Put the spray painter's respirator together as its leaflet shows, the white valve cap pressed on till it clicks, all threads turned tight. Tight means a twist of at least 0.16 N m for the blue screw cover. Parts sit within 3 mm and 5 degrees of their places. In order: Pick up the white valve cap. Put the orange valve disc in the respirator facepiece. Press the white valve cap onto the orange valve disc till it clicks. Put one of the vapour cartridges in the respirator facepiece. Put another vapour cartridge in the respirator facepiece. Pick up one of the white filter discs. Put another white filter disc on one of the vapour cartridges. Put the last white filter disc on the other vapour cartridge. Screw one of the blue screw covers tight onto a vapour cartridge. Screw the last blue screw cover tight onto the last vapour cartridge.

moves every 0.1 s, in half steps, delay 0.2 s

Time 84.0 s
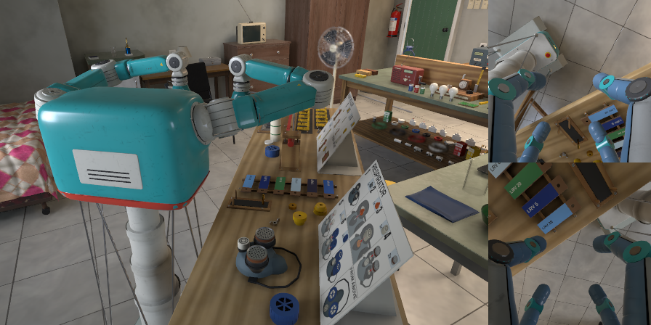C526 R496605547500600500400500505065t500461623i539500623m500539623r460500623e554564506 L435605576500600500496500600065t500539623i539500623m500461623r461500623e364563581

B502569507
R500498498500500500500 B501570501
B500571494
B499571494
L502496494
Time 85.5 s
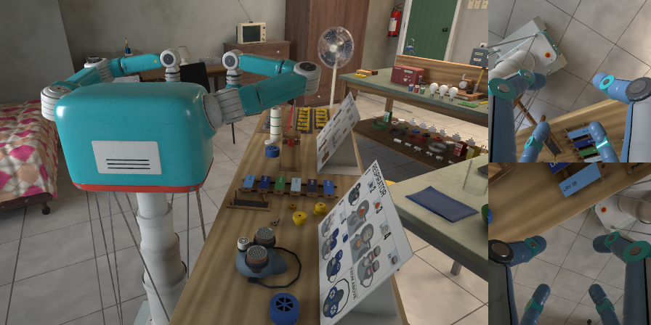C526 R488605579500600500400500491065t500461623i539500623m500539623r460500623e551564544 L425605599500600500482500598065t500539623i539500623m500461623r461500623e353563591

B548565477
B552564478
B556563478
B559562477
B562561477
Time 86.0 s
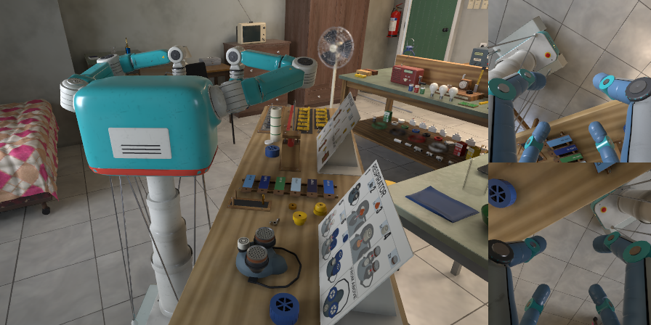C526 R491605606500600500400500491065t500461623i539500623m500539623r460500623e553564570 L427605626500600500481500598065t500539623i539500623m500461623r461500623e355563617

B564560477
B567559477
B569557477
B570556478
B571555478
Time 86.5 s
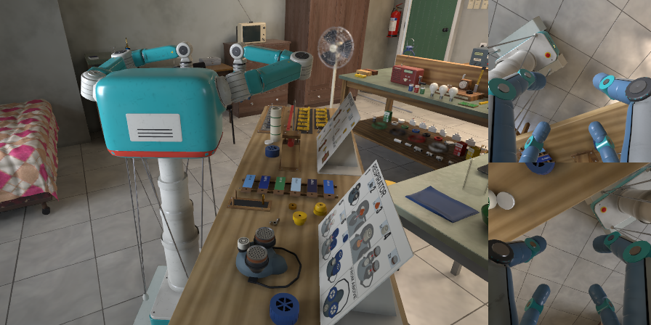C526 R493605638500600500400500491065t500461623i539500623m500539623r460500623e556564605 L429605658500600500481500598065t500539623i539500623m500461623r461500623e358563652

L502496498 B573554477
B573552477
B573551477
B573550477
B572548477
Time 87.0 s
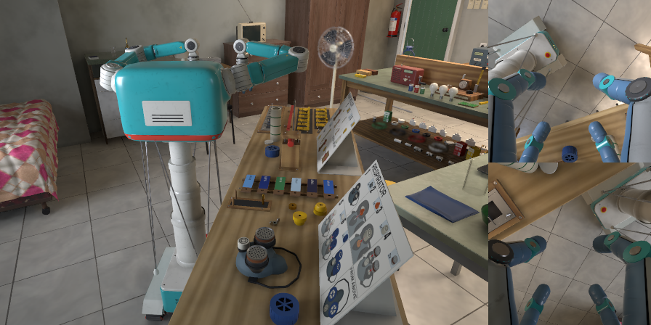C526 R496605682500600500400500491065t500461623i539500623m500539623r460500623e559564645 L433605702500600500481500598065t500539623i539500623m500461623r461500623e361563692

B571547477
B570546477
R502496498 B568545477
B566544478
B563543478
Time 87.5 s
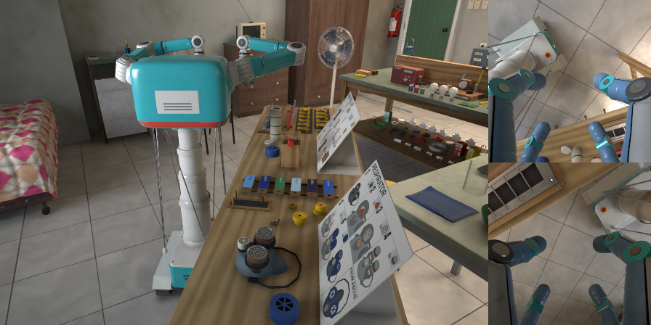C526 R499605722500600500400500490065t500461623i539500623m500539623r460500623e562564685 L436605741500600500481500598065t500539623i539500623m500461623r461500623e364563732

B560542477
B558541477
B554540477
B550539477
B546538477
